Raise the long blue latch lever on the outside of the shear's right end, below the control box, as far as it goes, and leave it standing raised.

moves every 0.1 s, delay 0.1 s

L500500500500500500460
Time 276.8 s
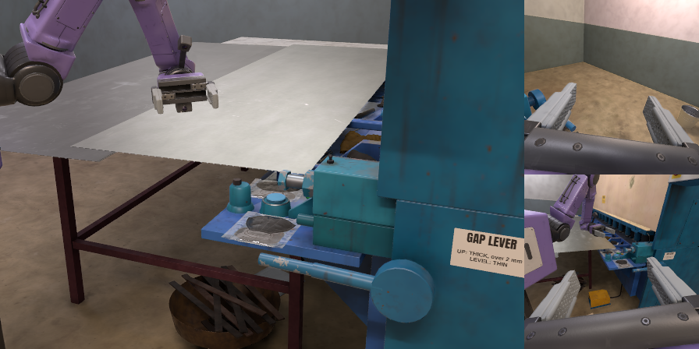C521 R369544418567507574573474436094e266516424 L465569527522507403403504478094e432497535

L504504496502497501460
L511512489506493503460e501502481
L520522479512487505483e500505460
L529533469517482508500e494507442
L535540462521477510500e484509429
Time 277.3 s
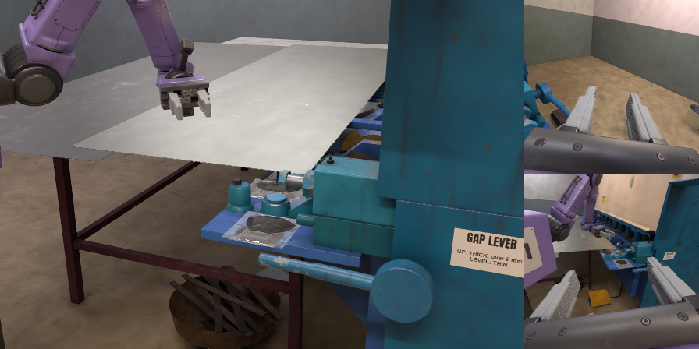C521 R369544419567507574573474436094e266516424 L471574521533518407405503467044e432498525

L537544458523475511500e471508428
L537545458524474512500e461506433
L536545459525474512500e454508437
L536545460525473512500e450518434
L535545461525473512500e450524438
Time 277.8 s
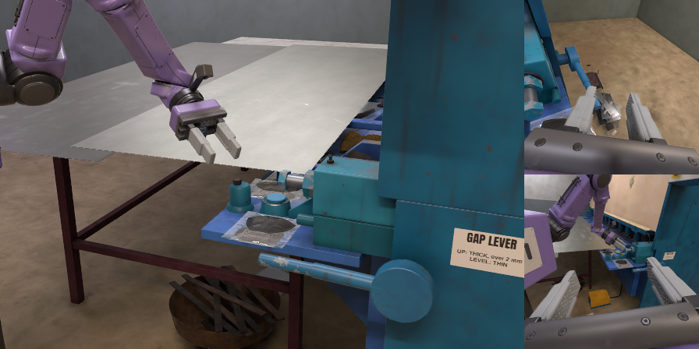C521 R369544418567507574573474436094e266516424 L486592504555551434422504438044e419502498

L534545461525473511500e456528446
L534545462525473511500e468526460
L532545466524474511500e483525471
L529545471523475510500e502520484
L527544478522477509500
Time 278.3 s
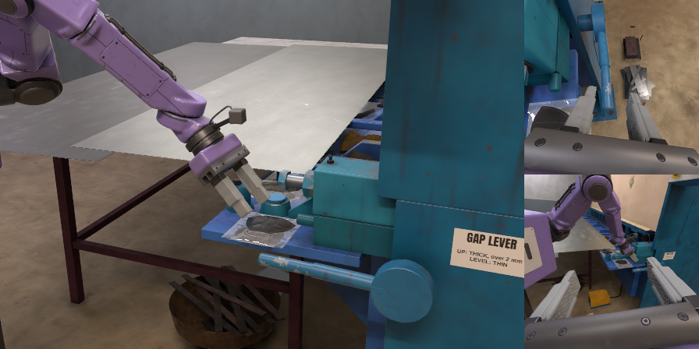C521 R369544418567507574573474436094e266516424 L500611490560577478447518417044e408512482

L525539486519480507500
L521529492514484504500e570485558
L516515495508491501500e554489550
Le528496528
L502500499
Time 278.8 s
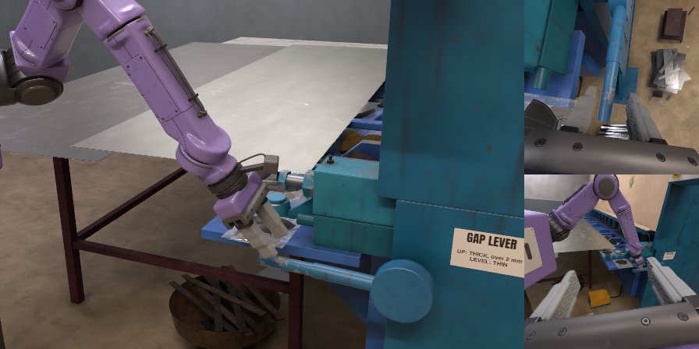C521 R370544419567507574573474436094e266516424 L507623486556583504462530413044e429509497

hold
hold
hold
hold
hold
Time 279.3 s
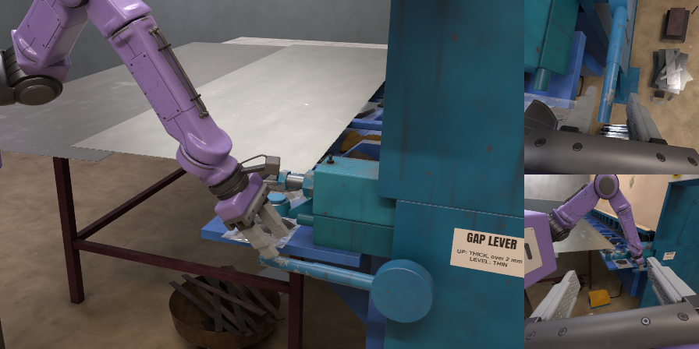C521 R369544418567507574573474436094e266516424 L507623486556583505462531413044e429509498

L506513503
L514527506
L520540508
L520545509
L515538507
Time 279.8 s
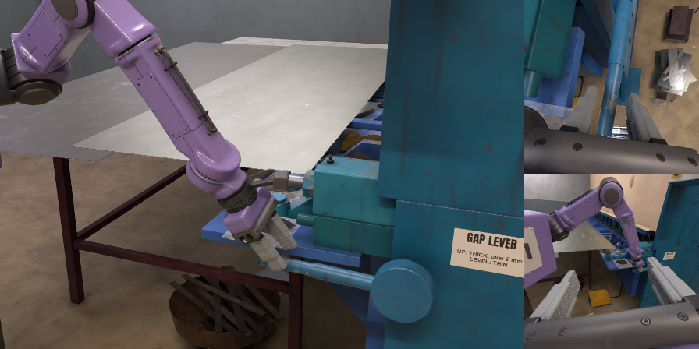C521 R369544418567507574573474436094e266516424 L512633489556583505463531413044e431520489

L510527504
L505515501
hold
hold
L501500500500500500460
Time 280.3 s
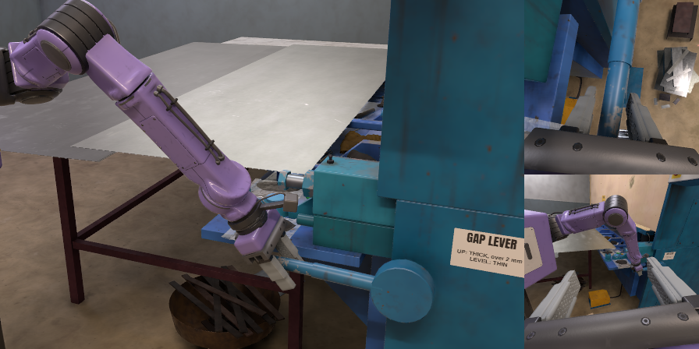C521 R369544418567507574573474436094e266516424 L515641490556583505462531413044e429532481

L500500500500500500460
L500500499500500500473
hold
L500499500
L500494501500501501500
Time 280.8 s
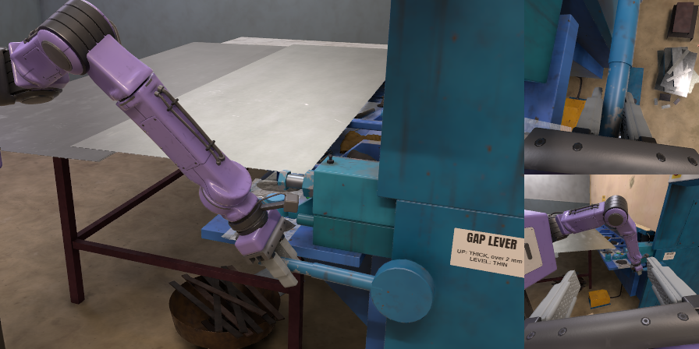C521 R369544418567507574573474436094e266516424 L515641490556583505462531413028e430531481

L501487501501501502500e531464548
L502476499501502504500e549449585
L503465498502503507500e553446605
L505456496500504509500
L509450494499506509500
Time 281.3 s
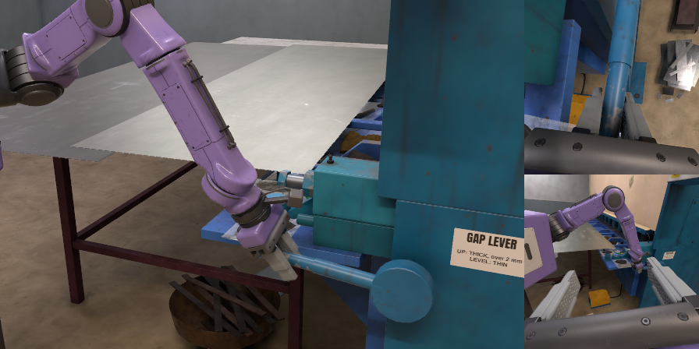C521 R370544418567507574573474436094e266516424 L515634490549587509458532415028e444517508

L512449492499506509500
L515450491499506508500
L518454491500505510500
L520456491500504511500
L523458490500504510500
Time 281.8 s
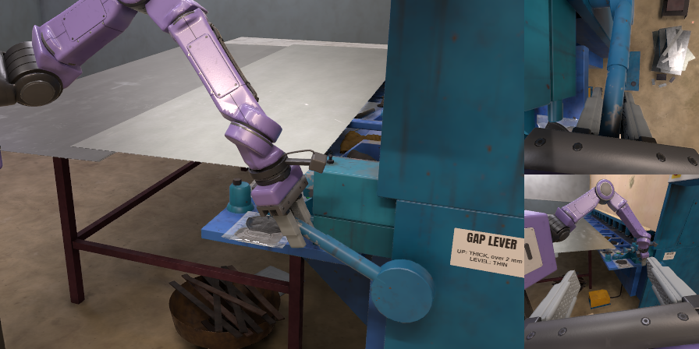C521 R369544418567507574573474436094e266516424 L520617487537593507448526418027e449515527

L524461490500504509500
L525465490500503508500
L525469490500503508500
L524473491499502507500
L522478492499502506500
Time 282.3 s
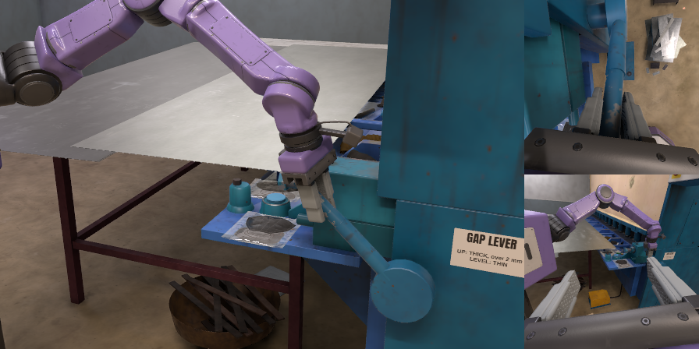C521 R369544418567507574573474436094e266516424 L527605483524597506442519421027e452520528

L520482493499501504500
L517486495500501503500
L513490497500501502500
hold
hold
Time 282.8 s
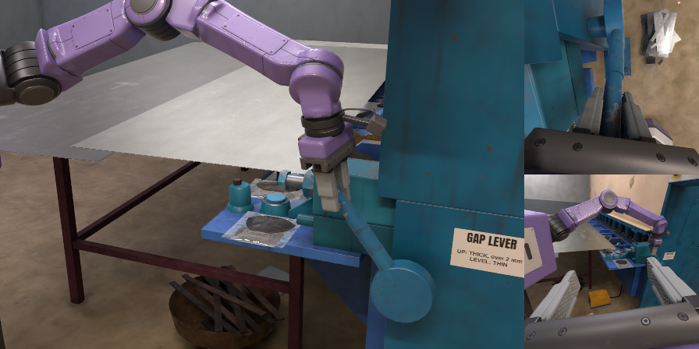C521 R369544418567507574573474436094e266516424 L532601481519598506440516421027e454525523

hold
hold
L503498500500501499527
L499498501
L491495502500500501500
L485483504499500499500
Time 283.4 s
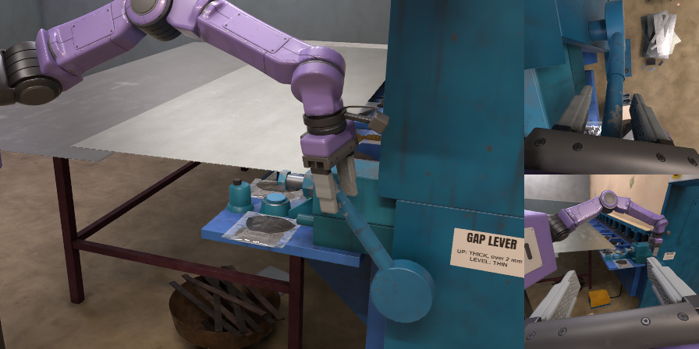C521 R369544418567507574573474436094e266516424 L532601481520598506440517422054e454524524

L478468506497500493500e481462526
L473459509495500486500
L467460513493500482500
L463467515492500481500e452446535
L462477516492500483500e440444509
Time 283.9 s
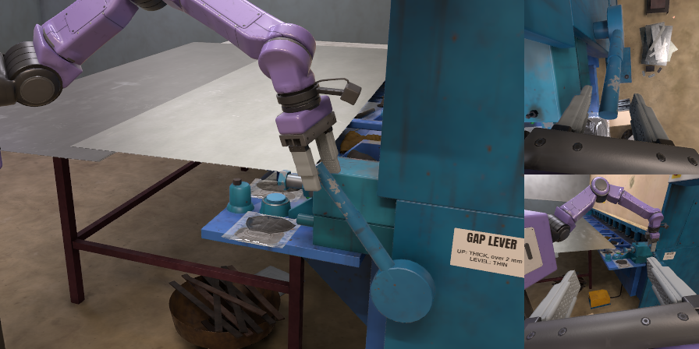C521 R369544418567507574573474436094e266516424 L524589484532595501442520421054e446510535

L463486517493500484500e432447484
L471492515495499488500e443461476
Le464479482
hold
hold
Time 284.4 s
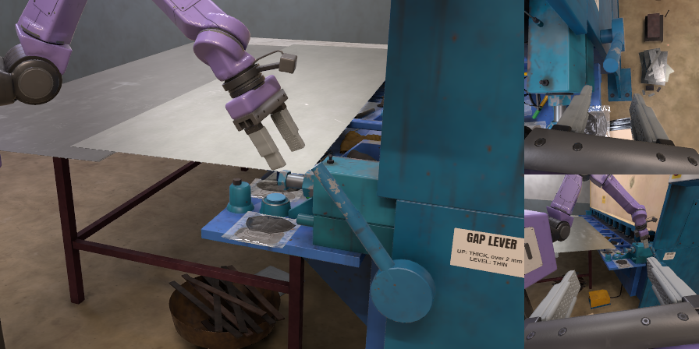C521 R369544418567507574573474436094e266516424 L511582489551586493447525419054e423491533

L501501501
hold
hold
hold
hold
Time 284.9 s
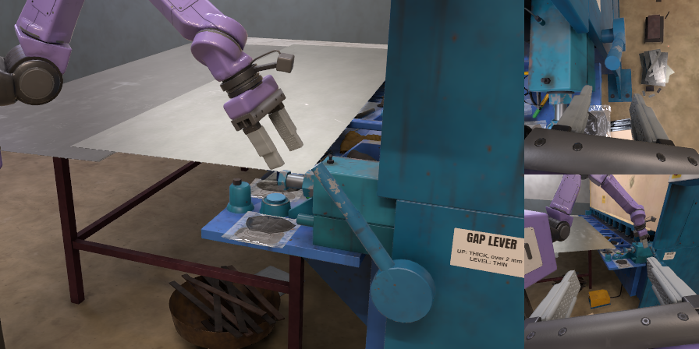C521 R369544418567507574573474436094e266516424 L511583490551586493447525419054e423491532

hold
hold
hold
hold
hold
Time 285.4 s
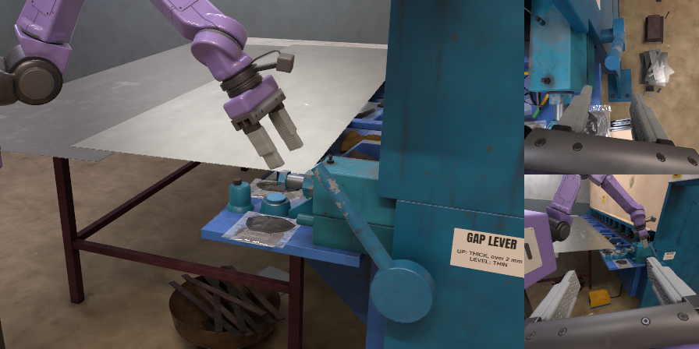C521 R369544418567507574573474436094e266516424 L511583490551586493447525419054e423491532

hold
hold
hold
hold
hold
